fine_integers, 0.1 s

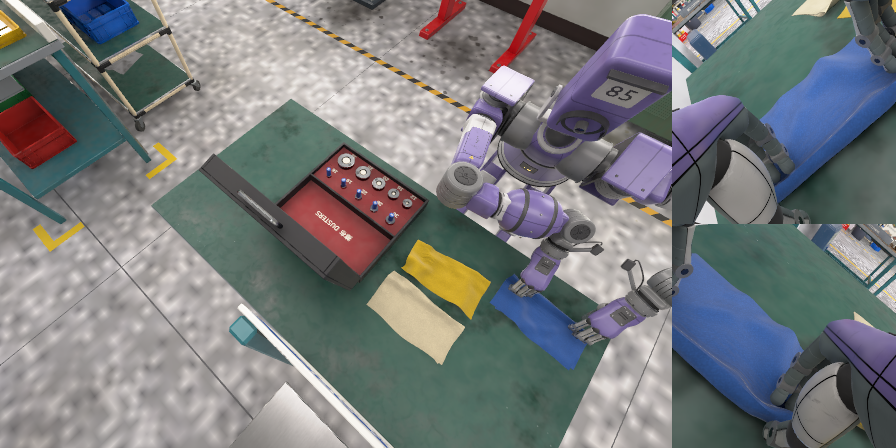R 410 182 16, 2 0 -100, 99 12 2, 15, tips 15 30 124, 21 60 126, 4 61 125, -13 65 121. L 405 343 16, 2 -1 -100, -97 25 -2, 35, tips 15 -19 125, 21 -69 126, 4 -68 125, -13 -67 122. Base. Camera 948 -50 919, -33 -30 -89, -66 75 -1
40966,18200,1572,20765,23378,281,1518,1537,3014,12439,2097,5983,12563,417,6081,12533,-1278,6451,12131,40469,34343,1572,-19157,24721,-324,3452,1539,-1883,12460,2093,-6871,12606,378,-6799,12537,-1269,-6654,12181,0,0,0

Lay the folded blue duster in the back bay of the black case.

41325,18185,1372,20769,23370,261,673,1511,3328,12454,2097,5383,12563,416,5581,12533,-1278,6051,12131,40735,34281,1371,-19184,24744,-245,2359,1539,-2483,12460,2093,-6071,12506,378,-6299,12537,-1269,-6054,12181,-19,19,1
